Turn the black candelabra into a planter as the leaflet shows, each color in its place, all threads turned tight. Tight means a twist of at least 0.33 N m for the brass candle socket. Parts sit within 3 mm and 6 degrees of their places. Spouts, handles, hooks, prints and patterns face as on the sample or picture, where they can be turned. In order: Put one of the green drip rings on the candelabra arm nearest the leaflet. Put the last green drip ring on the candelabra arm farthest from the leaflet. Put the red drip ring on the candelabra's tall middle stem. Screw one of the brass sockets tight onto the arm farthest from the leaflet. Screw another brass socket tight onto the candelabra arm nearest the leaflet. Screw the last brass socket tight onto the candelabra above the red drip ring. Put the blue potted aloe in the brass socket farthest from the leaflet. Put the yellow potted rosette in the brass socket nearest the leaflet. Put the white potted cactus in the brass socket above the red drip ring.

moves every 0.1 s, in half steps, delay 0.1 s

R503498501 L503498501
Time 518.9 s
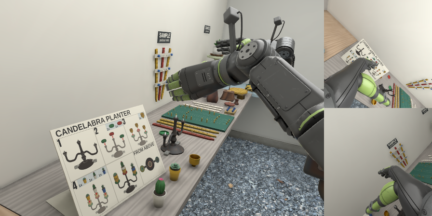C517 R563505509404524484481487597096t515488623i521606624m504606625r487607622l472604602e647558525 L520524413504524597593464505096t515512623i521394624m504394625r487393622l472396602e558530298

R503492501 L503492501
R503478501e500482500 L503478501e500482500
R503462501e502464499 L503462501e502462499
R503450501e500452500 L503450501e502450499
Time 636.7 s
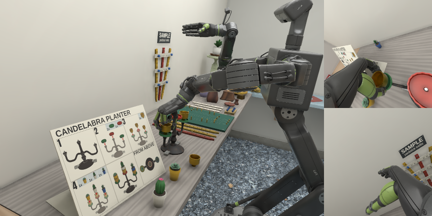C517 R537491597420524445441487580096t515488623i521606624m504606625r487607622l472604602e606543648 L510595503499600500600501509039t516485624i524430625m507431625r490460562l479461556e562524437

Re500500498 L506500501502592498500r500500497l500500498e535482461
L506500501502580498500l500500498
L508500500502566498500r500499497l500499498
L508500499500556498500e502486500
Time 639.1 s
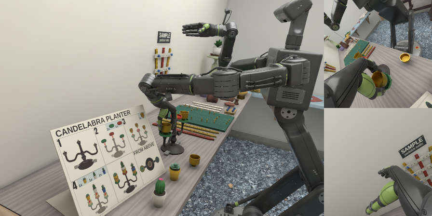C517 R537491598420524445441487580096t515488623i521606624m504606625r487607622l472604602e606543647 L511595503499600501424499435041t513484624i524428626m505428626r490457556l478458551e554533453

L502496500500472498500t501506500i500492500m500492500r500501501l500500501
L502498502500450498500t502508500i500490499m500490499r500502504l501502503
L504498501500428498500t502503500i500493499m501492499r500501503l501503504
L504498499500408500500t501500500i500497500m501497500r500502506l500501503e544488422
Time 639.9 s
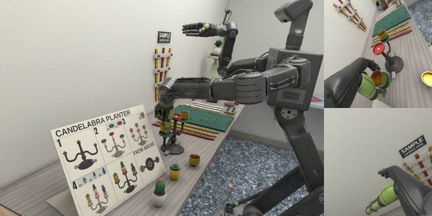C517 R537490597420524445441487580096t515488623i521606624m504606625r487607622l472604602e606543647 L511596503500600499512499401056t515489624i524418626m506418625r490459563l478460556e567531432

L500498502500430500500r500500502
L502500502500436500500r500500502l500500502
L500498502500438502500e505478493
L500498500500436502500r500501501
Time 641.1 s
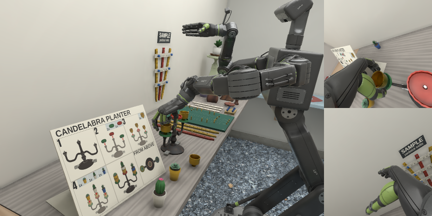C517 R537491597420524445441487580096t515488623i521606624m504606625r487607622l472604602e606543647 L511595503499600501596500527055t515489624i524418625m506418625r490460566l479460559e564529436

L502496500498392500500t500495500i500505500m500505500
L504496499498410498500
L506498499500434498500t500495500i500505500m500505500e479510551
L504498499500466500500t500501500i500505500m500505500
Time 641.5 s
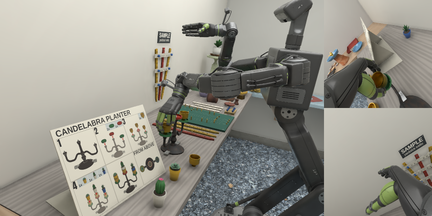C517 R537491598420524445441487580096t515488623i521606624m504606625r487607622l472604602e606543647 L510595503499600500554500584049t514486624i524422625m506422625r490460566l479460559e555533452

Li500505500m500505500
L502498500500498500500i500505500m500505500
Li500505500m500505500
Lt501500500i500505500m500505500
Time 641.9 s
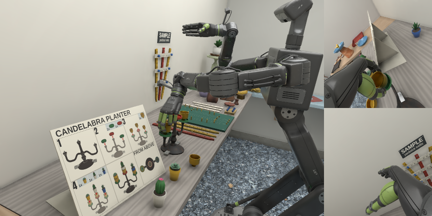C517 R537491597420524445441487580096t515488623i521606624m504606625r487607622l472604602e606543647 L511595503499600501546500589044t514487624i524428625m506428625r490460566l479460559e554533455

Lt501497500i500501500m500501500
L502498502500512500500t501487499i499505499m500504499r500500498l500500499
L502500502500542500500t502477496i498509497m500509496r500500497l500500497
L502500500500574500500t502473495i498513497m500512496
L500500500500596500500t502475495m500512496r500500497
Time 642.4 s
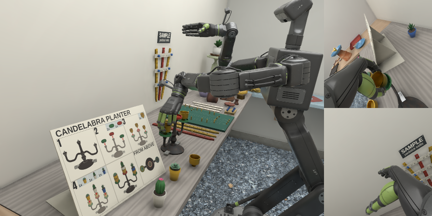C517 R537491597420524445441487580096t515488623i521606624m504606625r487607622l472604602e606543647 L511595503499600500557500582040t515484624i524429625m506429625r490460565l479460558e555533453

L500500500500608500500t501474495i499515497m500513496r500500497l501499498e542474421
L502500500500612498500t501474494l501499498
L502500502500610498500r500500497l501499498
L504500501502602500500r500500497l500500498
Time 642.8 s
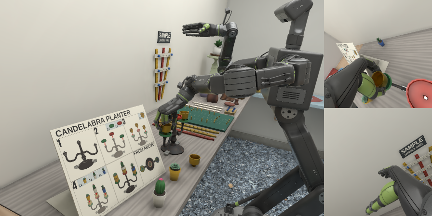C517 R537491597420524445441487580096t515488623i521606624m504606625r487607622l472604602e606543647 L510595503500600500598500520039t515484624i524429625m506430625r490460561l479460555e563528437

L504502501502596500500e535478459
L504502499502584498500r500499497l500500498
L506502499502570498500
L506502499500562498500
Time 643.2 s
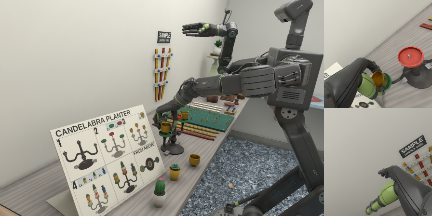C517 R537491597420524445441487580096t515488623i521606624m504606625r487607622l472604602e606543647 L511595504499600500587501451039t515484624i524429626m506430625r490460558l479460553e571524428

L506502499500560498500r499499499l500499499
L506502499500560498500
L506500499500560498500
L506500499500560498500i498515496r500498499
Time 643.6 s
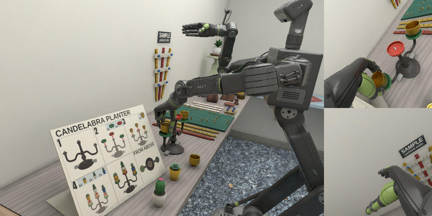C517 R537491597420524445441487580096t515488623i521606624m504606625r487607622l472604602e606543647 L511595504499600500557501418039t515484624i524429626m506430625r490459557l478459551e571524427

L506500497500566498500e485538519
L506498497500580498500e474560535
L506498497500594498500
L506498497502604498500
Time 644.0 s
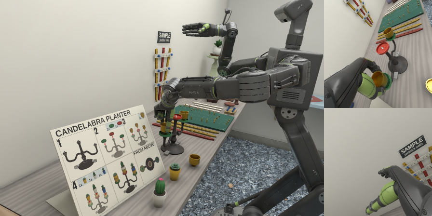C517 R537491597420524445441487580096t515488623i521606624m504606625r487607622l472604602e606543647 L511595504498600500511500401039t515483624i524429626m506429625r490457556l478458551e568531431

L504498497500608498500
L504498497500600498500
L503496495500586498500
L503496495498552498500
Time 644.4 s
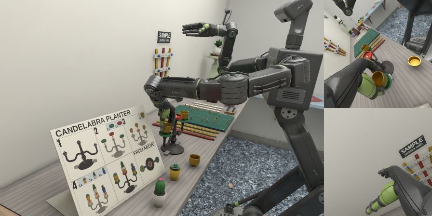C517 R537491597420524445441487580096t515488623i521606624m504606625r487607622l472604602e606543647 L511596504498600501440500420039t515483624i524429626m506429625r490457556l478458551e558536447

hold
L502496498
hold
Lt501481496i498511497m499510496
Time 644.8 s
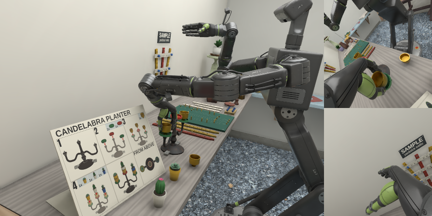C517 R537491597420524445441487580096t515488623i521606624m504606625r487607622l472604602e606543647 L512596503499600501423500436039t515483624i524429626m506429625r490457556l478458551e555536454

L502496498500496498500t500493499i499504499m500504499
L502496498500494498500t500501500i500499500m500499500
L502496498500486500500t500503500i500497500m500497500e504494489
L502498500498476500500t500505500i500495500m500496500
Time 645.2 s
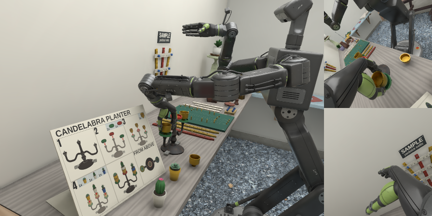C517 R537491597420524445441487580096t515488623i521606624m504606625r487607622l472604602e606543647 L511596503499600501424500435041t514484624i524428626m506428626r490457556l478458551e555536453

L502498500498456498500t501508500i500489500m500489500r500502504l500501501
L504498501500434498500t501503500i499491500r500501504l501502505
L504498501500412500500i499495500m500494500r500502507l500501504e546494422
L502498500500396502500t500498500m500500499l500501503
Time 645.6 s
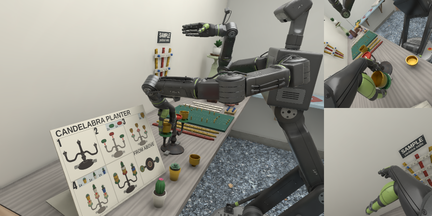C517 R537491597420524445441487580096t515488623i521606624m504606625r487607622l472604602e606543647 L511596503500600500448500415057t515491624i524418626m506418626r490459559l478460553e559536445

L502496500500398500500i500501500m500501500r500500503l500500502
L502498502500406500500t500499500m500501500r500500502e539474448
L502500502500416500500r500500502l500500502
L500498502500426502500
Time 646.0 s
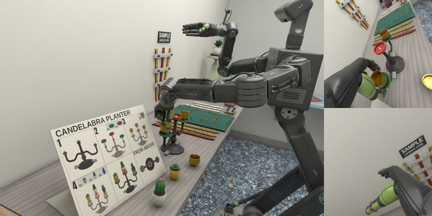C517 R537491597420524445441487580096t515488623i521606624m504606625r487607622l472604602e606543647 L511596503500600499518499402056t515489624i524418626m506418625r490459564l478460556e569532430

L500498502500434500500r500500502l500500502
L500498502500436500500e505482493
L502498500500434500500
L500496502500434502500
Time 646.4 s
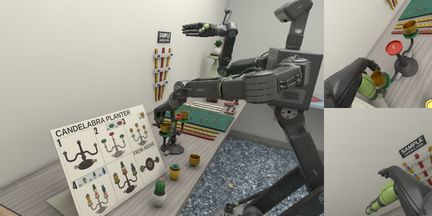C517 R537491597420524445441487580096t515488623i521606624m504606625r487607622l472604602e606543647 L511596503500600499563499423056t515489624i524418626m506418625r490459566l478460559e572528426

L500498500500432502500l501501501
L500498500500426502500
L500496500500412502500
L498496500498398502500e456514549
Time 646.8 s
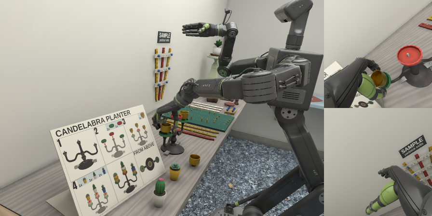C517 R537491597420524445441487580096t515488623i521606624m504606625r487607622l472604602e606543647 L511596503500600500593500463056t515489624i524418626m506418625r490459566l479461560e571529428

L500496500498390500500
L500496500498388500500
L502498500498388500500
L504498499498392500500t500495500i500505500m500505500e456522588
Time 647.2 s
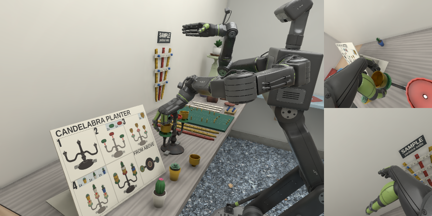C517 R537491597420524445441487580096t515488623i521606624m504606625r487607622l472604602e606543647 L511595503499600501592500539056t515489624i524418626m506418625r490459566l479461560e561533440

L506498501500408500500e465512576
L504496501500434500500t500495500i500505500m500505500e475494553
L504496499500466498500t500496500i500506500m500505500
Lt500496500i500506500m500505500
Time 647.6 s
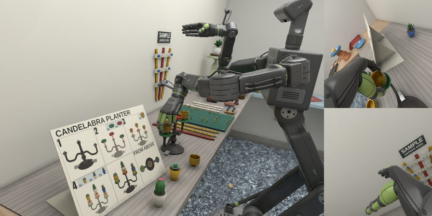C517 R537491598420524445441487580096t515488623i521606624m504606625r487607622l472604602e606543647 L511596503499600501549500587047t515484624i524422626m506423625r490459566l479461560e554536455

L502500498500498500500t500501500i500506500m500505500
Lt500498500i500502500m500501500
Lt501487498i499506498m500505498r500500498l500499498
L502498502500512500500t502476496i499509498m500508497r500500497l500500497
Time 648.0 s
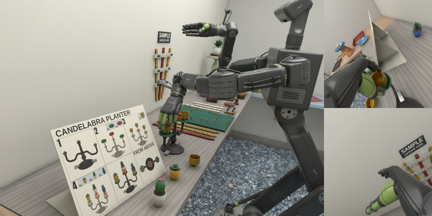C517 R537491597420524445441487580096t515488623i521606624m504606625r487607622l472604602e606543647 L511595503499600501544500590043t515485624i524427626m506426626r490459566l479461560e554535456

L502498500500542500500t502472493i499512497m500511496l501500497
L500498500500574500500t502474494r500500497l501500497e519480450
L500500498500596500500t502473493i498514497m500513496r500500497
L500500498500608500500l500500498
